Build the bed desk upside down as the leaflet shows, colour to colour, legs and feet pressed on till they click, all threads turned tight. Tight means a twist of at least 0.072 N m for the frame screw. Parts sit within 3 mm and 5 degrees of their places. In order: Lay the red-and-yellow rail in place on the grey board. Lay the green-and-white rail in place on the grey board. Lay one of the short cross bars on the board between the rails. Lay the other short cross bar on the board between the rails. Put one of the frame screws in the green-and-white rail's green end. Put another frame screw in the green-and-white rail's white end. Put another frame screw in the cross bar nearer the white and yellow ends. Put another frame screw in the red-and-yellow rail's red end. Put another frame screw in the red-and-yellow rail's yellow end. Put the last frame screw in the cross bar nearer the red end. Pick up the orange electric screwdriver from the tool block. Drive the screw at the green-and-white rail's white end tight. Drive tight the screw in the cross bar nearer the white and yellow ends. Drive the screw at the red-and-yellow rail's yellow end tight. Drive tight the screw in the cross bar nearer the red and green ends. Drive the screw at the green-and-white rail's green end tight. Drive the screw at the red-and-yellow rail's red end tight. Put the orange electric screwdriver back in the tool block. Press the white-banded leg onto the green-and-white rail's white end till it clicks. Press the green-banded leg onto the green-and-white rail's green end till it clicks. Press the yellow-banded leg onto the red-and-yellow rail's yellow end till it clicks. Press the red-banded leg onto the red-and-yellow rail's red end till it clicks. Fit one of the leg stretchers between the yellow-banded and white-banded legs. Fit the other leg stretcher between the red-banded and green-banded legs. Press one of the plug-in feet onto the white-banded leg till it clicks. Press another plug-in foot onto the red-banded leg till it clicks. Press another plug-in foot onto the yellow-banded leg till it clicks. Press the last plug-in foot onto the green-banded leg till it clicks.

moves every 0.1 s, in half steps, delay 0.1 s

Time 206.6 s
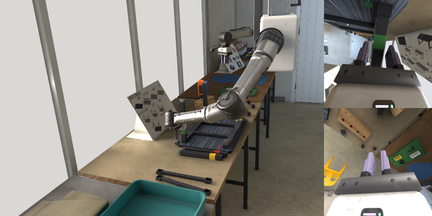C519 R606606787500600500453500589017e682555816 L518664638535557575410500543044e569611566

hold
hold
L491486480
L481472459497498497485
L481476444482492488500
L491492444465484477500
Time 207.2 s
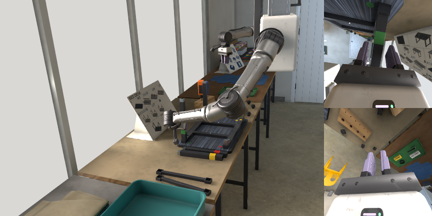C519 R606606786500600500453500589017e682555816 L515661631535559572409505540044e568608563

L503508451453476470500
L510518459446472465500
L513522462442468466500
L513522464441466468500e488474493
L515522466440464472500e489476494
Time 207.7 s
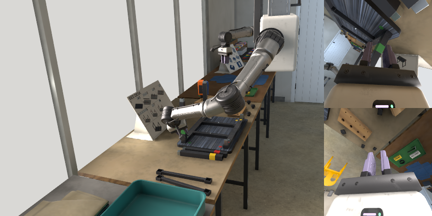C519 R606606787500600500453500589017e682555816 L517665620539578549410543505029e565601559

L515522466442462476500e490482497
L516522467441460481500
L515522466439458484500
L515522466439456487500
L514520467441456491500
